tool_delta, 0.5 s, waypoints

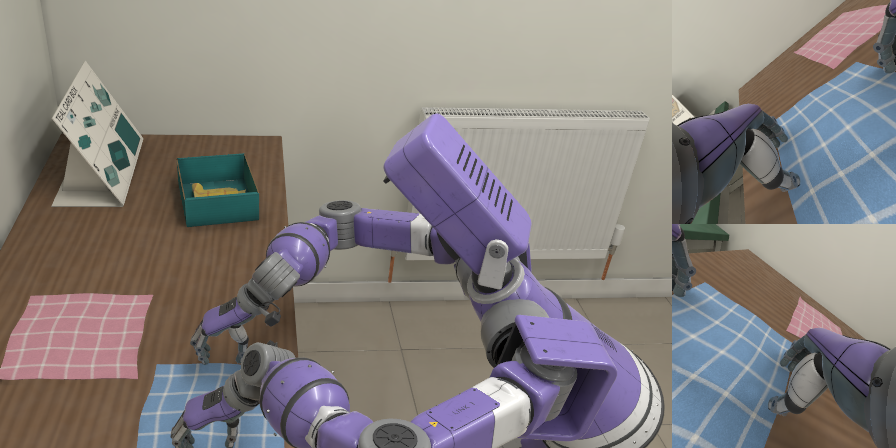R -170 1005 1060, 0 100 0, -100 0 -4, 52, tips 15 13 125, 21 80 126, 4 80 125, -13 80 122. L -164 1004 848, 0 100 0, 100 0 3, 52, tips 15 -13 125, 21 -80 126, 4 -80 125, -12 -81 122. Base. Camera 1051, 3 54 84, 100 -6 0

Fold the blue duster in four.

R499500523500500500501t500500500i500499500m500500500r500499500 L499500523500500500499t500499500i500501500m500501500r500500500 B500500500
